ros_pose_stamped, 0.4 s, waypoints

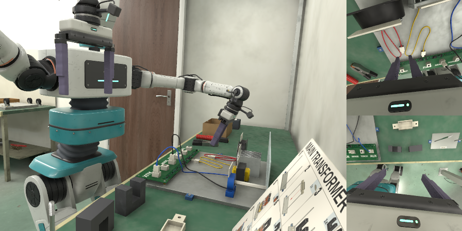R 305 -215 330, 0 0 -100, 0 -100 0, 128. L 422 413 84, -39 -7 -92, 9 -99 3, 32. Base. Camera 830 -628 364, -52 84 -15, 85 53 4
right_pose: {position: {x: 0.3049, y: -0.2148, z: 0.3300}, orientation: {x: 1.000, y: 0.000, z: 0.001, w: 0.000}}
right_gripper: {position: 0.1280}
left_pose: {position: {x: 0.4220, y: 0.4127, z: 0.0835}, orientation: {x: 0.979, y: 0.043, z: -0.199, w: 0.026}}
left_gripper: {position: 0.0316}
base: {forward: 0.0000, left: 0.0000, turn_left: 0.000}

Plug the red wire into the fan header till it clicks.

right_pose: {position: {x: 0.3044, y: -0.2148, z: 0.3302}, orientation: {x: 1.000, y: 0.000, z: 0.000, w: 0.000}}
left_pose: {position: {x: 0.4240, y: 0.4163, z: 0.0212}, orientation: {x: 0.975, y: 0.062, z: -0.212, w: 0.014}}
base: {forward: -0.0002, left: 0.0000, turn_left: 0.000}
